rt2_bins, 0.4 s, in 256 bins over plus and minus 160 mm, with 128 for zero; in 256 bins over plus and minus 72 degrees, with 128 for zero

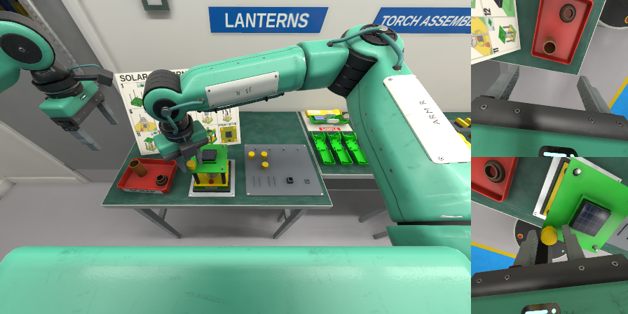R 389 129 149, 0 1 -100, 55 -84 -1, 38. L 446 362 216, 1 0 -100, -100 -1 -1, 90. Base. Head 0 52. Camera 130 3 515, 61 0 -79, 0 -100 0

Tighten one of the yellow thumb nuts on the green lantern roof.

0 128 128 128 128 128 194 255 128 128 128 128 128 128 47 128 128 128 128 128
